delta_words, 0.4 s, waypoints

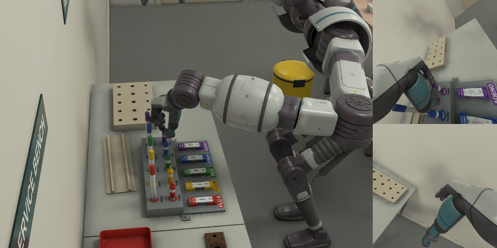R -81 731 1902, 0 100 0, -99 0 -11, 119, tips 21 -14 152, 30 130 154, 6 130 155. L -66 937 1319, -14 99 -4, 57 5 -82, 2, tips 24 -40 133, 27 -70 135, 9 -56 79. Camera 1014, 1 57 82, 100 -1 0

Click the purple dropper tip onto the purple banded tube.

R away 1t500500500i500500500m500500500 L down 4 tipaway 0 close 2t503482491i504517490m500501501
